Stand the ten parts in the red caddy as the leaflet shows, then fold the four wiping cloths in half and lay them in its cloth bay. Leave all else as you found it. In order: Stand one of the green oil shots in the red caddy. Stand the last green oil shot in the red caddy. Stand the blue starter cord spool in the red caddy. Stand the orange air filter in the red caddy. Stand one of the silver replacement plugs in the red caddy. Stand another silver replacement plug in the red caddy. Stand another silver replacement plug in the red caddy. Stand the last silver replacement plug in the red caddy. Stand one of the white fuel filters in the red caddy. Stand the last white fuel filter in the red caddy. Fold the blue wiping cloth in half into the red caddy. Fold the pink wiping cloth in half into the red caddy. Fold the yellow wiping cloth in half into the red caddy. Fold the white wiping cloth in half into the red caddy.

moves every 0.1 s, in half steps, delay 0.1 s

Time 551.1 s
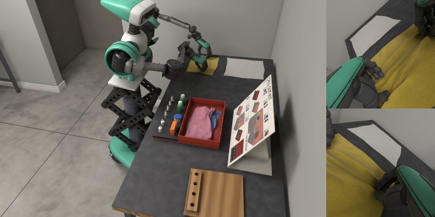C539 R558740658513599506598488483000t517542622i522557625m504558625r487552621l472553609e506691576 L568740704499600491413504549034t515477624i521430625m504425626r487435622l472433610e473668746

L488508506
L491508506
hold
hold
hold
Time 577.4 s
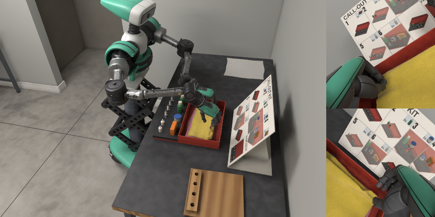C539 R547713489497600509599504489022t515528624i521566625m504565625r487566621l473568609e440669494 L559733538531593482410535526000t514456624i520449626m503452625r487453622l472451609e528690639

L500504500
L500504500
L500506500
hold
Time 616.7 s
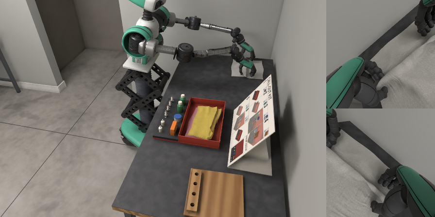C539 R633740636505600508599496489046t516518624i521578625m504579625r487579622l472581610e525682609 L645740681499600491410503544025t515470623i521432625m504428624r487432622l473429609e553689743

R502508501t498489501m500500501l500501500 L503510500500500500500t500508502i500496501m500500501r500496500l500496500
R503510500498500499500t499499500i500499500r500496500l500495500 L503510500t500509502m500499501r500497500
Rt499499500m500499500r500499500l500499500 Lt500509502
R501510498 L500510500t499510502m500498501
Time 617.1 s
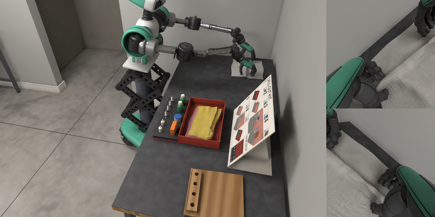C539 R633740636505600508599495489047t515516624i521577625m504578625r487576622l473579610e526682610 L645740681500600491410504544030t515473623i521428625m504429625r487427622l473426609e553689742

Rr500502500 Lt499511502
R503508500 Lt500512502
Lt500513501
Rt499501500 Lt500513501
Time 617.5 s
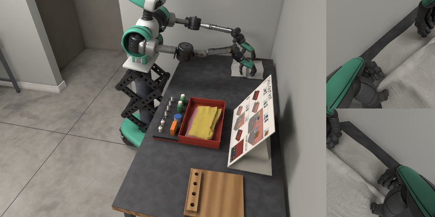C539 R633740636505600508599496488047t515515624i521577625m504577625r487578622l473580610e526682611 L645740681500600491410504544032t515474624i521428625m504428626r487427622l473426609e553689742

Lt500514501m499499500
Lt500513501
Lt500513501
R501508498 Lt500511501i500501500m500501500l500501500
R501506498t499502501 L500512503t501501500i500502499r500505500l500505500
R501502498r500499500l500501500 Lt501493499i500505499m501503499r500506500l500506500
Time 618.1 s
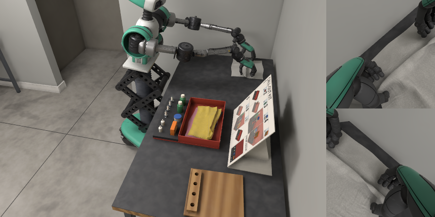C539 R633740636505600508599496488047t515515624i521577625m504577625r487578622l473580610e526682611 L645740681500600491410504544035t515478624i521428625m503427626r487427622l473426609e553689742

Rt500503500i500499500r500496500l500496500 L502512501500498500500t501485497i500508498m501505498
R504502498t500510499i500495500m500497500r500494500l500493500 Lt502480495i500509498m500506498
R506502499501500498500t500503499i500499500m499500500r500496500l500497500 Lt501480495i500507499m500505499r500502500l500501500
R507502500t500509499i500497500m500498500r500497500l500497500 L506510499t501485496i500505499m500504500r500503500l500502500
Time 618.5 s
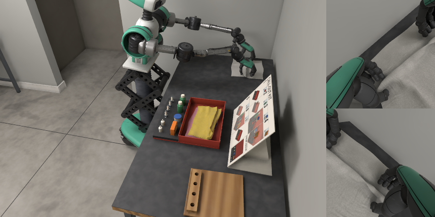C539 R633740636506600508599495488040t515520624i521574625m504576625r487573622l473575610e526682610 L645740681500600491410504543015t516465621i521437623m504432624r487433621l473431609e553689742

R506502499t500499500i500499500m500498500r500501500l500501500 L504508498i500504500m500504501r500503500l500504500
R504502501t500505500i500497500m500499500r500497500l500497500 L503506500500500500500t500500501r500503500l500505500
R504502501t500509498i500494499m500497499r500497500l500496500 Lt499503502i500501500r500503500
R504502501t499500500i500501500m500499500r500499500l500499500 L500508500500500500500t499505503i500500501m500501501r500503500l500504500
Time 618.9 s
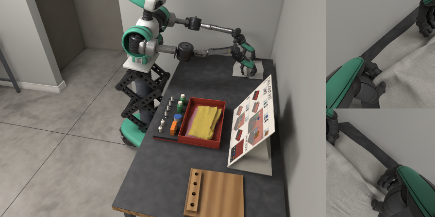C539 R634740636506599508599495488036t515522624i521572625m504575625r487572622l473574610e526682612 L646740680501600490410505543003t517457620i521441623m504437623r488438621l473436609e553689741

Rt500507499i500497500m500497500r500497500l500497500 L500508500t499506502i500498501m500500501r500503500
Rt500495501i500502501m500498501r500502500l500502500 Lt499506502
Rt500495501 Lr500502500l499502500
R500504500t500494501i500501500 Lt500505502i500499501
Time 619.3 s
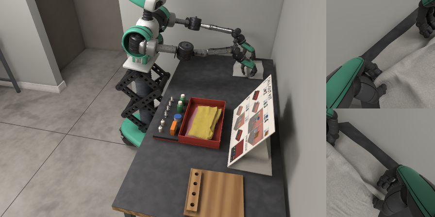C539 R635740636506599508599495488031t515525624i521571626m504572625r487571622l472573610e526682613 L647740680501600490410505543008t516462622i521440624m504438623r488441621l473439609e553690741

Rt500495501 Lt500505502
Rt499495501 Lt500506502i500499501
Rt499494501 Lr500501500
Ll500501500
Ri500499500m500499500r500499500l500499500
R500506500498500499500 L500508500500500500500m500499502l501500500
R502506501t499495501l500500499 Lt499507502r500497500l500497500
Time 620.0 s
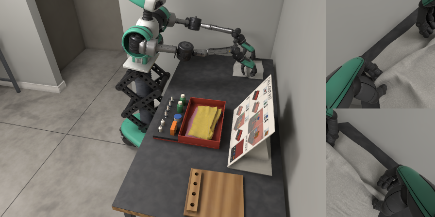C539 R635740636506599508599495488031t515525624i521571625m504571625r487572622l472573610e526682613 L647740680501599490410505543008t516462622i521439625m504439624r488443621l472441609e553690741

R503506500t500501500i500499500m500499500r500495500l500495500 L499508502500500500500i500498500r500495500l500494500
Rt500507498i500497499m500498499r500494500l500494500 L499510502500500500500t499505502i500499500l500496500
R503506500t500502500i500499500m500499500r500496500l500496500 L500510500498500499500i500501500m500499501
Rt500508498i500497499m500498499r500497500l500497500 Lt500504501i500501500r500502500l500502500
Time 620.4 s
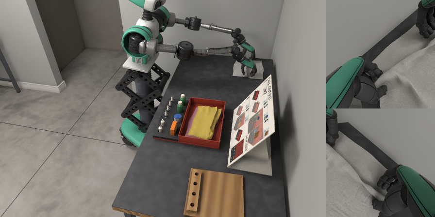C539 R635740636507599508599494488028t515525624i521568625m504569625r487566622l472568609e526682615 L647740680503599489410507543010t515464623i521438625m504439625r488438621l473436609e553690742

R506506499501500498500t500498500i500499500m500498500r500501500l500501500 L500512500t501496499i500505499m500501500r500506500l500506500
Rt500504500m500499500r500498500l500499500 L500512500500500500500t501488496i500508497m500504498
R506506499t501509499i500497500m500498500l500499500 Lt502482494i499510496m500505498
R506506499t500500501i500501501m500501501r500500499l500499500 L502512501501500498500
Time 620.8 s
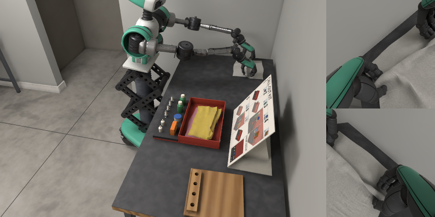C539 R635740636507599508599494489027t515525624i521567625m504568625r487565622l472567609e526682616 L647740680503599488410508543001t516458622i521443624m504440624r488444621l473442609e553690742

R506506499t500506499i500499500m500498500r500498500l500497500
R506506499t500501500m500498500r500501500l501500500 L499510502500500500500m500504499
R506508499500500497500t500504500m500499500r500497500l500498500 L500510500498500499500i500508498r500501500l500501500
R506508499t501511498i500497500m500499500r500498500 L502510501m500505499
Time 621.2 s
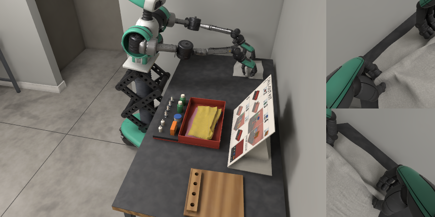C539 R636740636507599508599494488026t515525625i521566625m504566625r487564622l473566609e526682617 L647740680505599488410510543000t515457622i520442624m504441624r488444621l473442609e553691743

Rt500502500m500497500r500499500l500501500
Rt501511498r500498500l500498500 Lt502488495i500509497r500501500l500501500
Rt500501500m500498500r500501500l500501500 Lt502487495m501505499
Rt500509499i500499500r500497500l500496500
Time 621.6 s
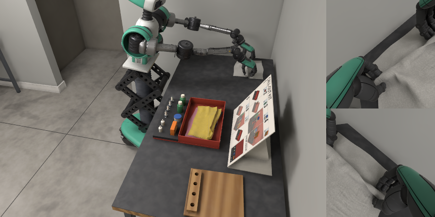C539 R636740636508599508599493489022t515526625i521563625m504563625r487562622l472564609e526682617 L647740680506599488410511543000t516457622i521443624m504441624r488445621l473443609e553691743

Rt501517496i500494499m500497499 Lr500501500l500501500
Rt500507499i500499500m500499500r500498500l500498500 Li499509497m500505499
Rt500501500i500502501m500501500r500503500l500504500
Rt500495501r500504500l500504500
